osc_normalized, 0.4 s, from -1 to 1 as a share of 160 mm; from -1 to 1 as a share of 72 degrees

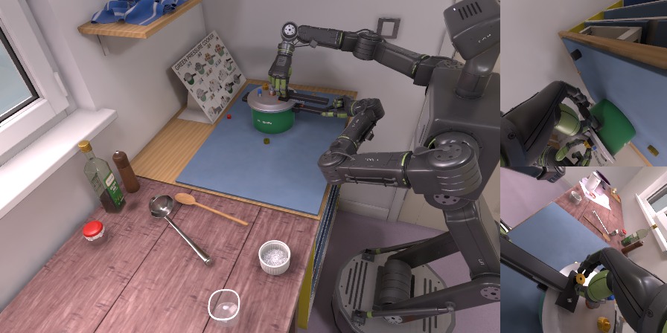R 592 -248 188, 0 0 -100, 5 100 0, 19, tips 15 29 124, 24 64 126, 6 63 125, -10 40 66, -22 39 59. L 421 -253 114, 95 1 -30, 7 96 26, 23, tips 15 -27 124, 24 -64 125, 6 -67 125, -10 -43 56, -22 -42 51. Base. Camera 230 899 877, 32 -67 -67, -93 -37 -7

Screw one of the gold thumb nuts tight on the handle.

[0.001, -0.005, 0.001, 0.000, 0.003, -0.525, 0.98, 0.014, 0.144, -0.051, -0.011, -0.073, -0.025, 0.000, -0.063, -0.031, 0.000, 0.000, -0.029, 0.004, 0.001, -0.015, -0.002, -0.003, 0.000, 0.000, 0.000, 0.000, 0.82, 0.000, 0.000, 0.000, 0.000, 0.000, 0.000, 0.000, 0.000, 0.000, 0.000, 0.000, 0.000, 0.000, 0.000, 0.000, 0.000, 0.000, 0.000]
